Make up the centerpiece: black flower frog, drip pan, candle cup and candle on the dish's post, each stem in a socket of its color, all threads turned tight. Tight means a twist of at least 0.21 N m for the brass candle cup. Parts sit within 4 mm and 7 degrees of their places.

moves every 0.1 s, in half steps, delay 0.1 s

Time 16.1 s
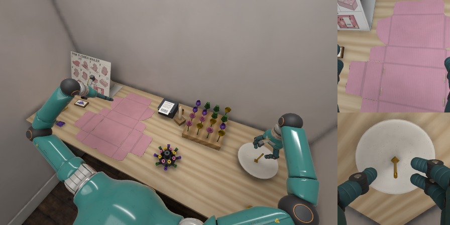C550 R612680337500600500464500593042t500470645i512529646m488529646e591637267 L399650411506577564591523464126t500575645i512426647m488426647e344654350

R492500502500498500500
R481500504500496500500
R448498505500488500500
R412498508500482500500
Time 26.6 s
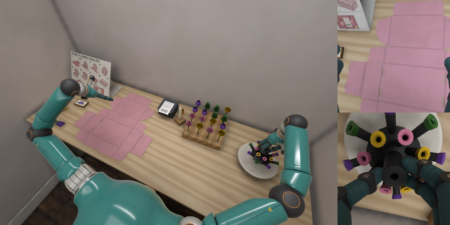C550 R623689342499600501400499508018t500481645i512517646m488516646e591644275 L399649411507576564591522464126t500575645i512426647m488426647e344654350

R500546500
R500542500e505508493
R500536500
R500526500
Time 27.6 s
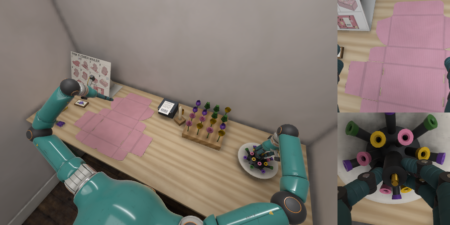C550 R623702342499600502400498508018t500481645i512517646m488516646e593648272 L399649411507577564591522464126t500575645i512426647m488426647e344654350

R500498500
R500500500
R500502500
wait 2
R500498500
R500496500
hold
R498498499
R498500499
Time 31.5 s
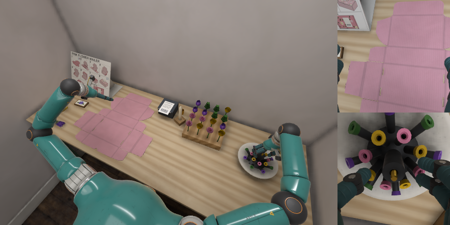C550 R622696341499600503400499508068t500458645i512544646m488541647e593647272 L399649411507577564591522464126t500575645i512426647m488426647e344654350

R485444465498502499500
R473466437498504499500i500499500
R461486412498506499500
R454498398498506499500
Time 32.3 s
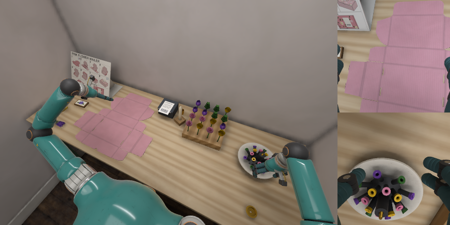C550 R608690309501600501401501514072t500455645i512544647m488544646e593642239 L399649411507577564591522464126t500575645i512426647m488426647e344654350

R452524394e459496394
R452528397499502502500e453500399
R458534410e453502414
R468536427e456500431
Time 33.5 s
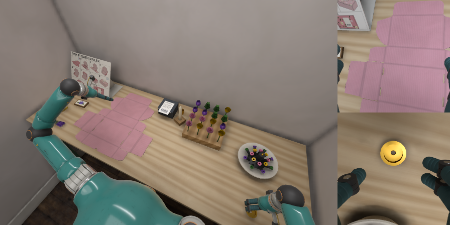C550 R595703279500600500401500516067t500458645i512542647m488541646e577640206 L399649411507577564591522464126t500575645i512426647m488426647e344654350

R503540499499500502500t500511499i500492499m500492499
R503546499t500504500i500497500m500497500
R502548501t500499500i500499500m500500501
R500546500m500502501
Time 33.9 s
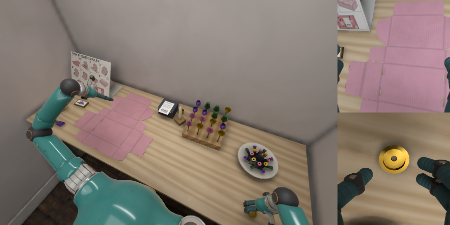C550 R595711279500600500401500516056t500464645i512537646m488537646e578640207 L399649411507577564591522464126t500575645i512426647m488426647e344654350

R500542500
R500536500
R500528500
R500518500
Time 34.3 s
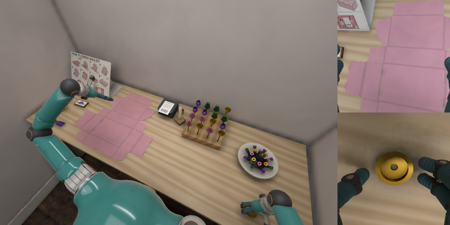C550 R595720279500600500401500516062t500460645i512538646m488539647e579639209 L399649411507576564591522464126t500575645i512426647m488426647e344654350

R500512500
R500508500
R500506500e502510497
Re501508498
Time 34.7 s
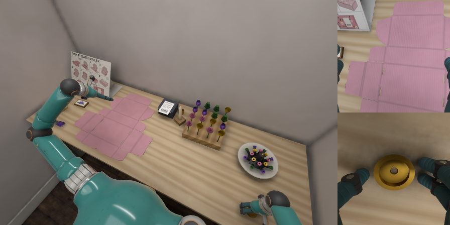C550 R595722279499600500401499516061t500460645i512538646m488539647e580639209 L399649411507576564591522464126t500575645i512426647m488426647e344654350

Rm500501500
hold
hold
R501500498t500505500i500495500m500495500
R501498498
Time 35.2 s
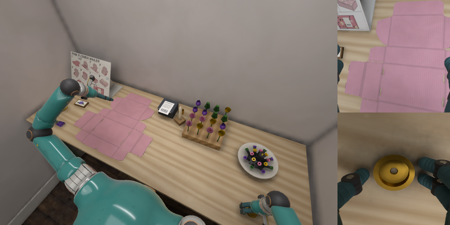C550 R595722279499600500401499516062t500460645i512538646m488539646e580640209 L399649411507577564591522464126t500575645i512426647m488426647e344654350

Rt500505500i500495500
Rt500505500i500495500m500495500
Rt500505500i500495500m500495500
Rt500505500i500495500m500495500
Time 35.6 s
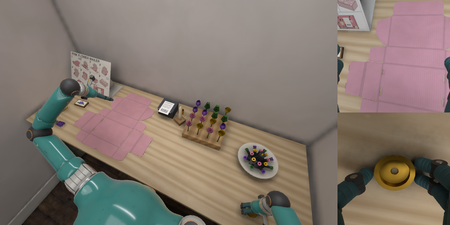C550 R595722279500600500401500516051t500466645i512533646m488534647e580640209 L399649411507577564591522464126t500575645i512426647m488426647e344654350

Rt500500501i500495500m500495500
Rt500502500i500499500m500499500
Rt500505499i500498500m500498500
hold
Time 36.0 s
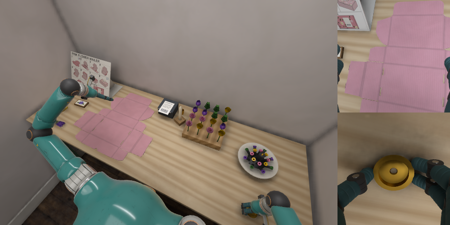C550 R595722279500600500401500516046t500467646i512530647m488530647e580640209 L399649411507576564591522464126t500575645i512426647m488426647e344654350

Rt500506498i500497499m500497499
R498498499t500505499m500496499
R498484499i500496499
R501466503
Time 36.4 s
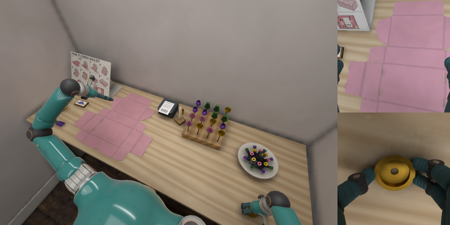C550 R595721279500600500401500516045t500469645i512530646m488531647e580640209 L399649411507577564591522464126t500575645i512426647m488426647e344654350

R509440516
R516422533
R527414560
R535414583
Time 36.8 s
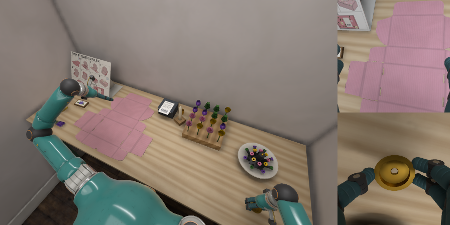C550 R598708283500600500401500516045t500468645i512530646m488531647e580640210 L399649411507576564591522464126t500575645i512426647m488426647e344654350

R541424599
R546440607
R549456612
R551466616e529504627
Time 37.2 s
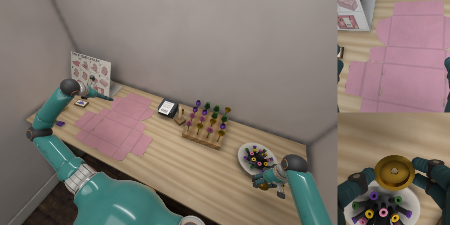C550 R607693305499600500401499516045t500468645i512530646m488531647e590641229 L399649411507576564591522464126t500575645i512426647m488426647e344654350

R554478620e517500633
R554486620
R549500612499500497500
R544506598
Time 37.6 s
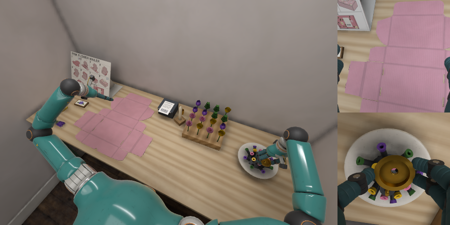C550 R618688330499600499401499516045t500468645i512530646m488531647e594642257 L399649411507577564591522464126t500575645i512426647m488426647e344654350

R528508561
R515508525
hold
hold
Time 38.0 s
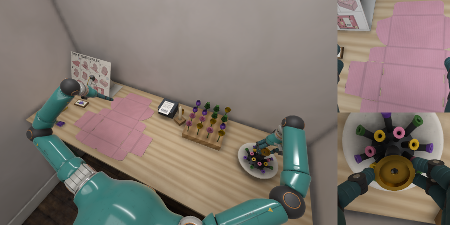C550 R622690342500600499401500516045t500468645i512530646m488531647e591644275 L399649411507577564591522464126t500575645i512426647m488426647e344654350

hold
hold
R500504500
R501508498
R501510498502500501500
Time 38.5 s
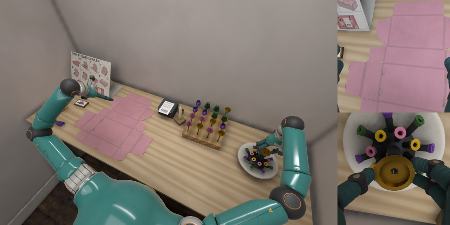C550 R622690342500600499401500516045t500468645i512530646m488531647e591644275 L399649411507577564591522464126t500575645i512426647m488426647e344654350

R501512498
R500514500502500501500
R500514500
R500510500
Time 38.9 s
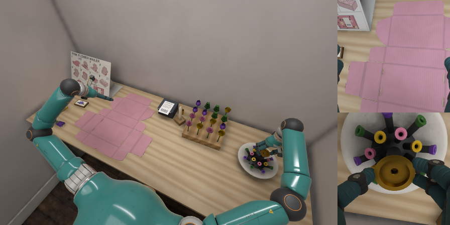C550 R623693341499600500401499516045t500468645i512530646m488531647e592646274 L399649411507577564591522464126t500575645i512426647m488426647e344654350

R500508500
hold
hold
hold
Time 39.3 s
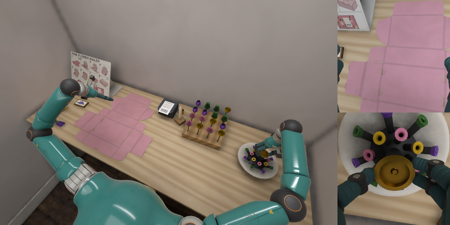C550 R623695341499600500401499516045t500468645i512530646m488531647e592646273 L399649411507577564591522464126t500575645i512426647m488426647e344654350

R500504500
R500510500
R500512500
R500510500
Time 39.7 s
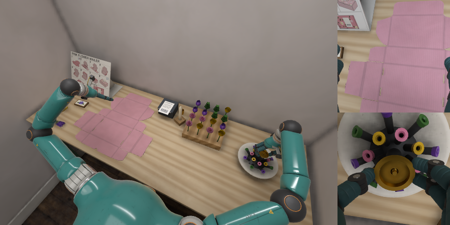C550 R623697341499600500401499516045t500468645i512530646m488531647e592647273 L399649411507577564591522464126t500575645i512426647m488426647e344654350

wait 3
Rt500502500i500498500m500498500
Rt500501500i500499500m500499500
Rt500499500i500502500m500502500
Rt500497500i500503500m500503500
Rt500496500i500504500m500504500
Rt500493500i500508500m500507500
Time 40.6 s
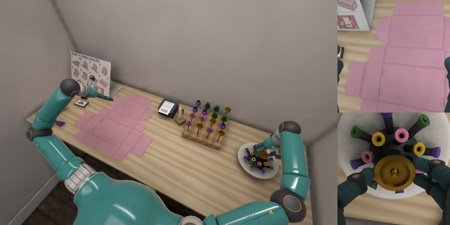C550 R623697341499600500401499516048t500467645i512532647m488532647e592647273 L399649411507577564591522464126t500575645i512426647m488426647e344654350

Rt500494500
hold
hold
hold
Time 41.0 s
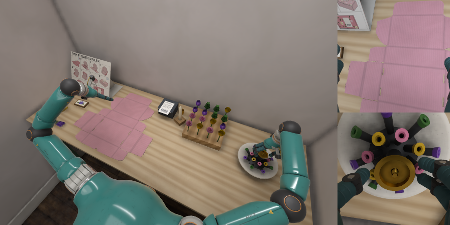C550 R623697341499600500401499516062t500460645i512539647m488539647e592647273 L399649411507577564591522464126t500575645i512426647m488426647e344654350

hold
R500502500
hold
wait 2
R500486500
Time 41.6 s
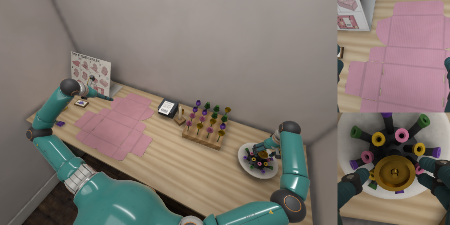C550 R623697341499600500401499516062t500460645i512539647m488539647e593647273 L399649411507577564591522464126t500575645i512426647m488426647e344654350

R500468500
R500442500503500499500e492470502
R500422500507500497500e492466497
R499414497516500491500e500470476
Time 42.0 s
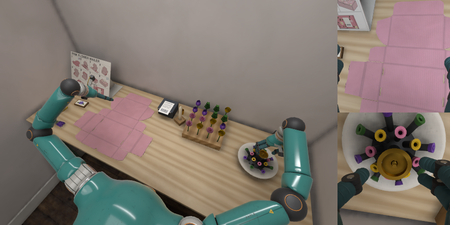C550 R623688341500600502401500516062t500460645i512539647m488539647e592644274 L399650411507577564591522464126t500575645i512426647m488426647e344654350

R499422497521500488500e502476458
R499442497518500491500
R498464499512500494500
R500484500
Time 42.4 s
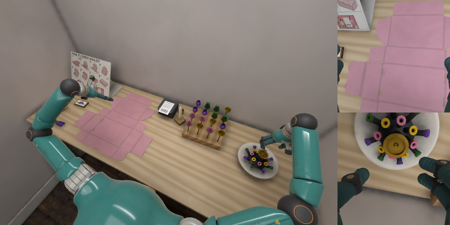C550 R623674341507599515401504516062t500460645i512539647m488539647e592639267 L399649411507576564591522464126t500575645i512426647m488426647e344654350

R500496500
R500500500
hold
B500500501
B503503509
B508508525
